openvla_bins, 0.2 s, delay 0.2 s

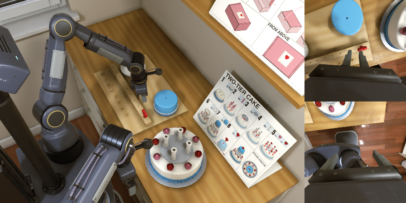R -90 238 969, 1 62 79, 47 69 -55, 110. L -38 -21 1407, 13 61 78, 10 78 -62, 22. Base. Camera 1238, -1 -62 -78

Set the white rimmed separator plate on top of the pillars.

128 128 128 128 128 128 255 121 102 153 127 120 122 45 128 128 128
